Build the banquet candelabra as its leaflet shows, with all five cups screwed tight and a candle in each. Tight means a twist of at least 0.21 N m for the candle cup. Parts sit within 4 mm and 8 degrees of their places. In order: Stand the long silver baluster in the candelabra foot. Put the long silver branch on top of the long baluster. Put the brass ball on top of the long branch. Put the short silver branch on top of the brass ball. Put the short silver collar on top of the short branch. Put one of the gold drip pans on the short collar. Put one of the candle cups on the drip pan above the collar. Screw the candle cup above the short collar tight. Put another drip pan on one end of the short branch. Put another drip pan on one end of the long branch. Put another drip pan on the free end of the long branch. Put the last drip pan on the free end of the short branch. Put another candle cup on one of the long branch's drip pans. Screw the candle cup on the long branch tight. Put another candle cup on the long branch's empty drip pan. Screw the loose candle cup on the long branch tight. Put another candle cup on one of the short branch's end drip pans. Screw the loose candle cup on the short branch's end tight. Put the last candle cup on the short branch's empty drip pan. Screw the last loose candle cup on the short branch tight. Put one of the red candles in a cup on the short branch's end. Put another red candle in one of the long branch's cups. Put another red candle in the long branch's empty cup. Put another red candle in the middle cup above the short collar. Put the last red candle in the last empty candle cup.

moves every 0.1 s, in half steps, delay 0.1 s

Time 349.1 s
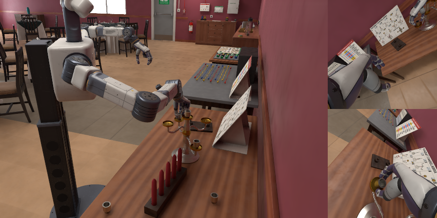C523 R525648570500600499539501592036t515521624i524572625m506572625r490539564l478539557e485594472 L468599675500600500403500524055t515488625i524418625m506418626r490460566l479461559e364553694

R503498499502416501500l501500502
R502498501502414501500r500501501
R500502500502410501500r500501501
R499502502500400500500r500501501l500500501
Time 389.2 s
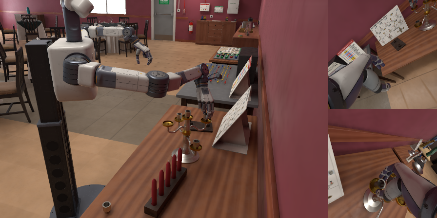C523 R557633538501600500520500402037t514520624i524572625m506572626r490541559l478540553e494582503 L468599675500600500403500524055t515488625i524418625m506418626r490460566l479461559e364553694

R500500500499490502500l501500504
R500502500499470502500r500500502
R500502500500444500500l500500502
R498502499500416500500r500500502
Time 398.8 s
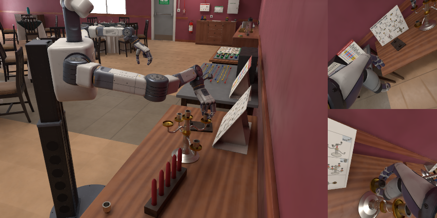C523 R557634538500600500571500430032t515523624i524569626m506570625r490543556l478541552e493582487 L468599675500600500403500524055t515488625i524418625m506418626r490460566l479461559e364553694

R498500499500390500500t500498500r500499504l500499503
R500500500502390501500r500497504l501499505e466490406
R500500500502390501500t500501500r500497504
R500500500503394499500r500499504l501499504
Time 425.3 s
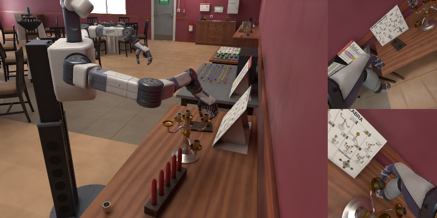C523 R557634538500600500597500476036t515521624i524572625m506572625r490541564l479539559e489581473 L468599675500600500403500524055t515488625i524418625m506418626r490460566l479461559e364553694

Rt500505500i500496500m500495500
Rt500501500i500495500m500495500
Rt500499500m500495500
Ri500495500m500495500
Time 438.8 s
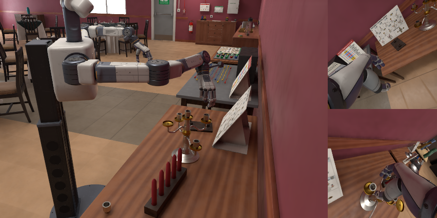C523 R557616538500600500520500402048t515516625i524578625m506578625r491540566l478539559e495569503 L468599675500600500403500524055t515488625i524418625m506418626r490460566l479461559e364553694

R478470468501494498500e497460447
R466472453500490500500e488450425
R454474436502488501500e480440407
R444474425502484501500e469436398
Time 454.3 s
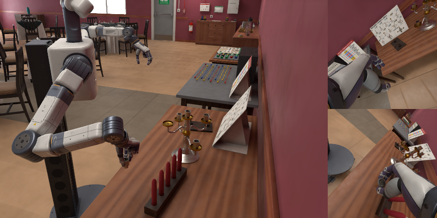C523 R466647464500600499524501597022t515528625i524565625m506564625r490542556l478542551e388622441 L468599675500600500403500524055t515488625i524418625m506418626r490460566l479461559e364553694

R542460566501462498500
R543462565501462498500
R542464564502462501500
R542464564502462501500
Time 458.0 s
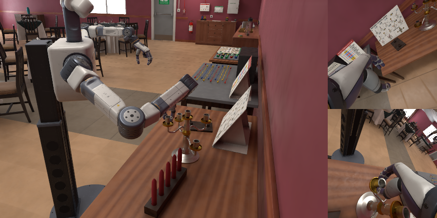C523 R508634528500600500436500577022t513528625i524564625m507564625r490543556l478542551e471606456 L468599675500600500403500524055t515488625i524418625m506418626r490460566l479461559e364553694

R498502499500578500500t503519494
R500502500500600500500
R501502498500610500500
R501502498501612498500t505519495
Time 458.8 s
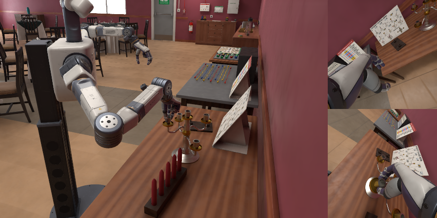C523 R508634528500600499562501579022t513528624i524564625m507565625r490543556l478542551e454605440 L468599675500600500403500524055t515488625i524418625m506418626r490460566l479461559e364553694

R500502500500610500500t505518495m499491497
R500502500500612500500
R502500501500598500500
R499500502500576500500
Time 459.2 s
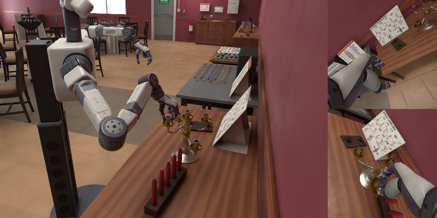C523 R508634528500600500599500512022t514528625i524564625m506564625r490543556l478542551e460615452 L468599675500600500403500524055t515488625i524418625m506418626r490460566l479461559e364553694

R499498502498546499500
R500494500498520499500
R500492500
hold
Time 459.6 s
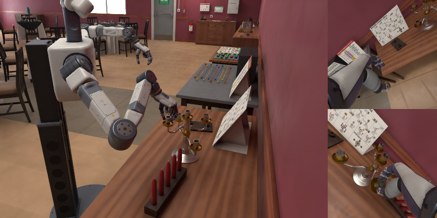C523 R508633528500600500599500485022t515528625i524565625m506564626r490543556l478542551e463618458 L468599675500600500403500524055t515488625i524418625m506418626r490460566l479461559e364553694

hold
Rt502512497i499494498m500495498
Rt501503500i500499500m500499500
Rt500499500i500502500m500502500
Rt500497500i500504500m500504500
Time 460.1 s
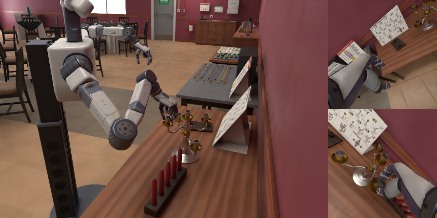C523 R508633528500600500599500485025t515526625i524566625m506565626r490543556l478542551e463618458 L468599675500600500403500524055t515488625i524418625m506418626r490460566l479461559e364553694

Rt500494500i500507500m500507500r500500501l500500501
Rt500494499m500507499r500498503l501498503
Rt500497499i500503500m500504499r500499503l501497504
R500502500r500498506l500499503
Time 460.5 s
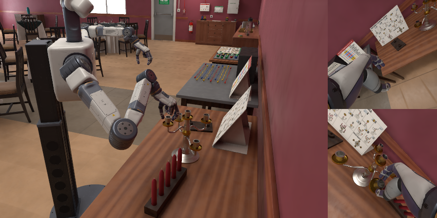C523 R508632528500600500599500485037t514520624i524572625m506572625r490542559l478540554e463618458 L468599675500600500403500524055t515488625i524418625m506418626r490460566l479461559e364553694

R500502500500494500500t500501500r500500504l500499502
R500502500500476500500r500500504l500500502
R500502500500450500500r500500502
R499502497499424502500r500500502l501500502
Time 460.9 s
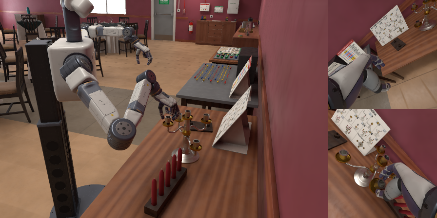C523 R508633529500600500600500502036t515521624i524572625m506572625r490541564l478540556e461616454 L468599675500600500403500524055t515488625i524418625m506418626r490460566l479461559e364553694

R499502497500404500500r500500502
R501500498502396501500l500500502
R500502500502394501500r500499501l500500502
R500500500503394499500r500499501
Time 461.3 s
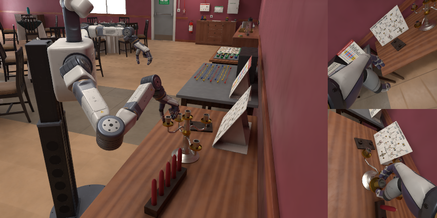C523 R508633528499600499574501568036t515521624i524572625m506572625r490541566l478539559e454606441 L468599675500600500403500524055t515488625i524418625m506418626r490460566l479461559e364553694

R501500498503394499500
R503500499502396501500
R502502501502394501500
R502502501502394501500
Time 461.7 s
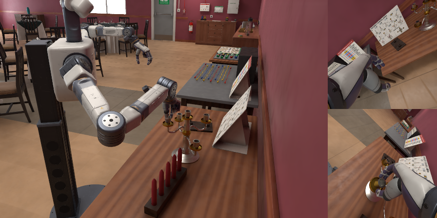C523 R508634528500600499507501600036t515521624i524572625m506572625r490540566l478539559e459604443 L468599675500600500403500524055t515488625i524418625m506418626r490460566l479461559e364553694

R500500500502394501500
R499500502500394500500
R499500502499400502500t500505500i500495500m500496500
R500498500499420502500e550490555
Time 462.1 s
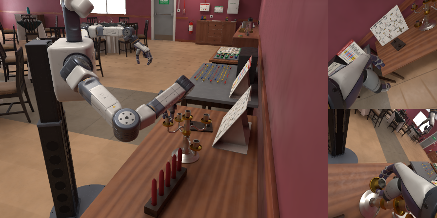C523 R508634528500600501437500578034t515522624i524571625m506572625r490540566l478539559e471605456 L468599675500600500403500524055t515488625i524418625m506418626r490460566l479461559e364553694

R500498500497450501500t500505500i500495500m500496500e532478528
R500500500498496499500t500504500i500496500m500496500
R500500500500540500500t501504499i499498499m500499499
R499502497500576500500t502515496i498493498m500494498r500500498l501500498
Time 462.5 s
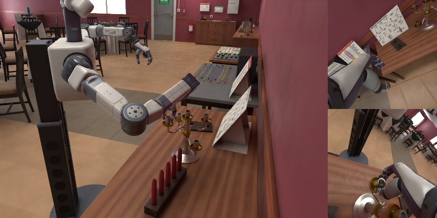C523 R508633528500600500431500572025t514526624i524566625m506567625r490540566l478539559e473603457 L468599675500600500403500524055t515488625i524418625m506418626r490460566l479461559e364552694

R499502497500596500500t503525491i498488496m500490496r500500497
R498500499500604500500t504527490i498486496m500489496l501500497
R500500500500608500500t504527489i498484495m499489495r500500497
R499500502501606498500t504527490m499488495r500500497l501500498
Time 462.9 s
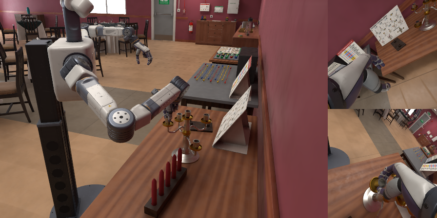C523 R508634528500600499496501600021t514529623i524566625m506565624r490540563l479539556e461602444 L468599675500600500403500524055t515488625i524418625m506418626r490460566l479461559e364552694

R499500502501606498500t504525491m499489496l501500498
R499498502501602498500t504523492i498486496m500490497r500500497l500500498
R500500500501602498500t504520494i498488497m500492498l500500498e484510494
R502500501500602500500t504517495i498490498m500493498r500501497l500500498
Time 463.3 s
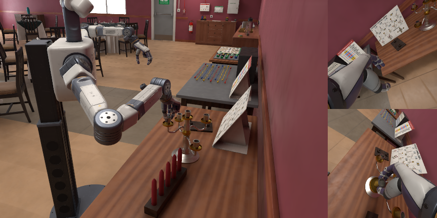C523 R508634528500600499564500577021t514529624i525565625m506565624r490540560l479540554e454601438 L468599675500600500403500524055t515488625i524418625m506418626r490460566l479461559e364552694

R502500501500606500500t503514496i498492498m500495498l500501498
R502500501500606500500t503512497i498493498m500496499r500501498
R502500501500602500500t502510498i499494498m500497499r500501498l500501499e547546570
R502500501500584500500t502509498m500498499l500501499
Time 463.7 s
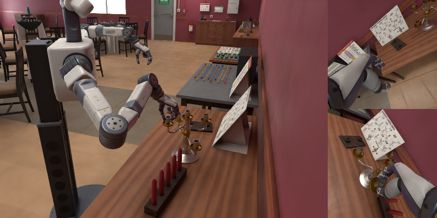C523 R508633528500600501599500513023t514528624i524565625m506565624r490541557l478541552e460610448 L468599675500600500403500524055t515488625i524418625m506418626r490460566l479461559e364553694

R500500500498556499500t502507498i499496499
R500500500497510501500t501503499i500499500m500499500r500500501
R500502500497464501500t501499500i500502500m500501500l500499501
R501502498497426501500t501497500i500504500m500504500
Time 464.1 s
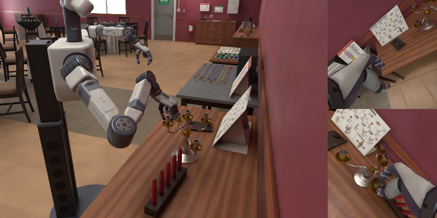C523 R508634528500600500600500501025t515526624i524566625m506565624r490541557l478541551e462611451 L468599675500600500403500524055t515488625i524418625m506418626r490460566l479461559e364552694

R500502500499406502500t500495500i500507500m500506500
R500500500499398502500i500505500m500506500r500498503l500500503
R500500500502394501500m500503501l501499503
R501498498502396501500r500499506
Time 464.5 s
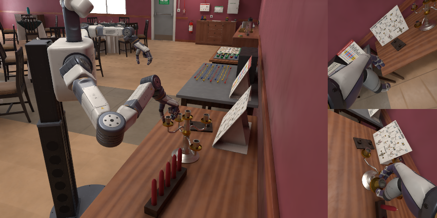C523 R508634528500600499575501566036t515522624i524572625m506572625r490540560l478540554e455601439 L468599675500600500403500524055t515488625i524418625m506418626r490460566l479461559e364552694

R501498498502400501500r500501504l501498503
R503500499502398501500m501500500r500501503
R502500501502396501500r500500502l500500502
R502500501502392501500r500500502l500500502
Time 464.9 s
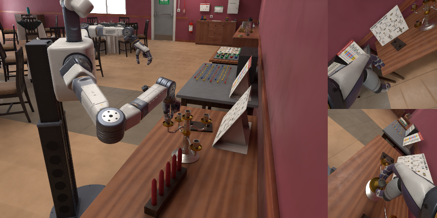C523 R508634528500600499512501599036t515521624i524572625m506572625r490540564l479538557e459600441 L468599675500600500403500524055t515488625i524418625m506418626r490460566l479461559e364552694

R500500500502392501500
R499500502502394501500
R499500502499398502500t500505500i500495500m500495500l500501501
R500500500499416502500
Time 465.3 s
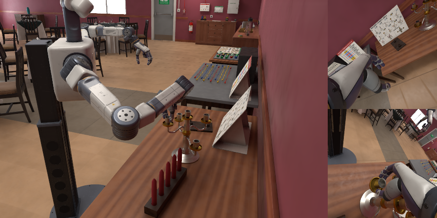C523 R508634528500600501440500580034t515522624i524571625m507571625r490540566l479538559e471602454 L468599675500600500403500524055t515488625i524418625m506418626r490460566l479461559e364552694

R500498500499440502500i500495500m500495500
R498500499497486501500t500504500i500496500m500496500
R498500499498532499500t500499500i499500500m499500500
R499500497500570500500t501512497i499494498m499495498r500500499l500500499
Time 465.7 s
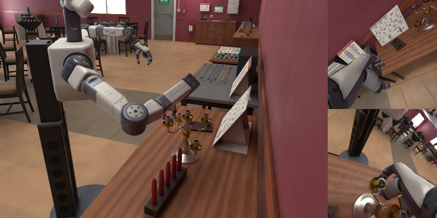C523 R508634528500600500429500571026t514526624i524567626m507566625r490540566l479539559e473603457 L468599675500600500403500524055t515488625i524418625m506418626r490460566l479461559e364552694

R499500497500594500500t503524492i498489496m499489495r500500497l501500497e447490431
R500500500500604500500t504530489i498485495m500486494
R500500500500606500500t504527490r500500497l501501497
R500500500501606498500t505527490i498485496m500486495r500500497l501500498
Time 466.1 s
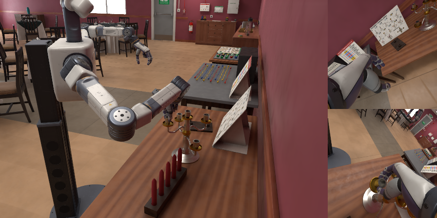C523 R508634528500600499492501600021t514529623i524565625m506565624r491540563l479539556e462600444 L468599675500600500403500524055t515488625i524418625m506418626r490460566l479461559e364553694

R500500500501606498500t504526491i498486496l500500498
R500500500501602498500t504523492i498487496m499488495r500500497l500500498e465504477
R500500500502600501500t503518494i498491497m499491496l500500498
R500500500502602501500t503513497i498493498m500494498r499500497l500501498e496534514
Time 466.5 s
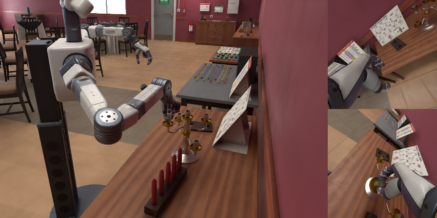C523 R508634528500600500562500579021t514529624i524565625m506565625r491540559l479540554e454600438 L468599675500600500403500524055t515488625i524418625m506418626r490460566l479461559e364553694

R502500501500604500500t503510498i498495499m500495499r499501498l500501498
R502500501498606499500t503509498m500496499
R500500500498606499500t502509498i499495499r500501499l500501499e548546568
R502500501500588500500t502508498r500501499l500501499
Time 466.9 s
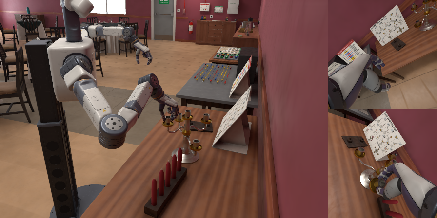C523 R508634528500600500599500515023t515528624i524566625m506565625r490541557l478541552e460610448 L468599675500600500403500524055t515488625i524418625m506418626r490460566l479461559e364553694

R502500501500566500500t501509498
R500500500497536501500r500501499
R500500500497514501500t502511497m500496498r500502499
Rt502510498
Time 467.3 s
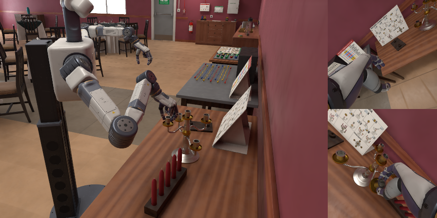C523 R508634528500600500599500484023t514527624i524565625m506565625r490542556l478542551e464614456 L468599675500600500403500524055t515488625i524418625m506418626r490460566l479461559e364552694

Rt502508498i499497499m500497499
Rt502509498i499496499
R500500500500490500500t501505499i500498499m500498499
R500500500500468500500t500501500i500499500m500499500
R501502498500440500500t500498500i500502500m500502500
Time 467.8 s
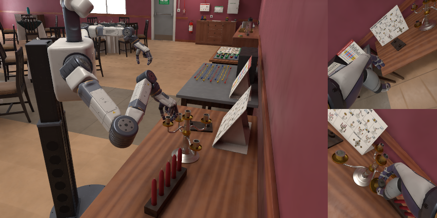C523 R508634528500600500599500490024t514527624i524565625m506565625r490543556l478542551e463613453 L468599675500600500403500524055t515488625i524418625m506418626r490460566l479461559e364552694

R501502498499412502500t500496500i500504500m500504500
R500502500499394502500t500496500i500505500m500505500
R500500500502390501500i500504500m500504500e467434437
R500498500503392499500i500503500m500503500r500500503l500499501e485424454
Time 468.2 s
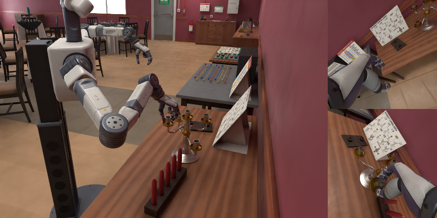C523 R508634528499600498586501552032t515523624i524570625m506569625r490543556l478542551e456602440 L468599675500600500403500524055t515488625i524418625m506418626r490460566l479461559e364553694

R503498499503398499500r500499504l500498505e502436475
R503498499503402499500r500498507l500499504
R503500499502402501500r500499504l500499503
R500500500502398501500r500500503l501498503
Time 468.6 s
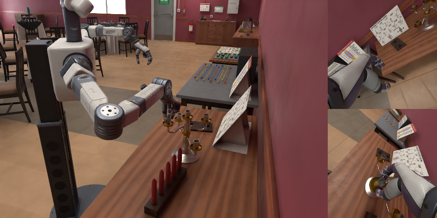C523 R508634528501600499529501596035t515522624i524572625m506571625r490541562l478540555e459594439 L468599675500600500403500524055t515488625i524418625m506418626r490460566l479461559e364552694

R502500501502394501500r500500502l501499503
R501500503502388501500
R499500502499388502500r500500502l500500502
R499500502499386502500t500502500i500498500m500498500r500499502l500500502
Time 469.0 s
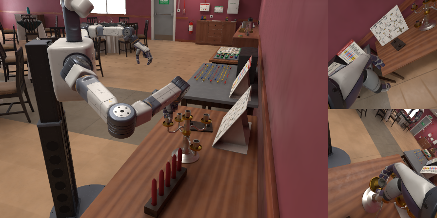C523 R508634528501600501454500589035t515522624i524572625m506572625r490541564l479539558e470598451 L468599675500600500403500524055t515488625i524418625m506418626r490460566l479461559e364552694

R500500500499402502500t500505500i500495500m500496500e558494572
R500500500497424501500m500496500e545476549
R500498500497470501500t500504500i500495500m500496500
R500498500498516499500i500499500m500499500
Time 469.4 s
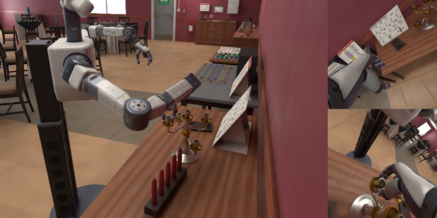C523 R508634528500600500411500545027t515526624i524567625m506568625r490540566l479539560e479596461 L468599675500600500403500524055t515488625i524418625m506418626r490460566l479461559e364553694

R499500497498558499500t501513497i499494499m500495499r500500498l500501498e471496457
R499502497500586500500t502520494i498491497m500492497r500500497l501500497
R498500499500600500500l501501497
R500500500500604500500i499491497m500492497r500500497l501501497
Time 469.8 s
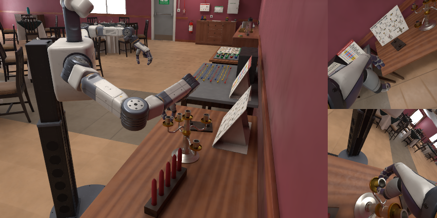C523 R508634528500600500440500580022t514529624i524566625m506566625r490540564l479539558e471595450 L468599675500600500403500524055t515488625i524418625m506418626r490460566l479461559e364552694

R500500500501602498500t504518494i499490497r500500497
R500500500501604498500t504519494m500492497l500500498
R500500500503600499500t503520493i498489497m500491496r500500497l500500498
R500500500503596499500t503519494l500500498
